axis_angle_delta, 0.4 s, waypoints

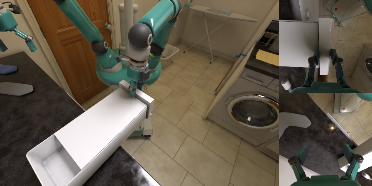R 392 -436 475, 0 0 -100, 0 100 0, 96. L 505 24 352, 1 -1 -100, -71 70 -2, 34. Camera 888 -11 741, -69 9 -72, 7 100 5

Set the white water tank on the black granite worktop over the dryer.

right position: 0.0 0.0 0.0; rotation: 0.99 0.12 0.03 0.1
left position: 6.6 -8.3 -1.5; rotation: -0.74 -0.66 -0.12 1.2; gripper: 0.0
